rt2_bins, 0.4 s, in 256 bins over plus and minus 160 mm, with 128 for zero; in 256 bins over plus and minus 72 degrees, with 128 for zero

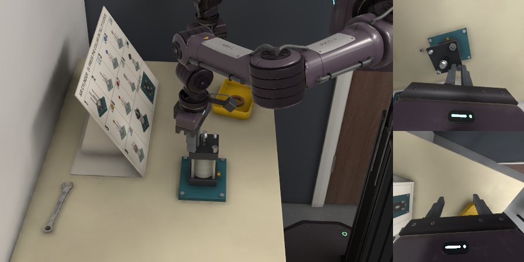R 448 -284 934, 0 0 -100, -91 -43 0, 70. L 465 184 996, 0 0 -100, 32 95 0, 12. Base. Camera 424 1305 1995, 2 -76 -65, -100 -4 2

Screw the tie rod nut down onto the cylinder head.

0 128 128 128 128 128 128 92 128 128 128 128 128 72 255 128 128 128
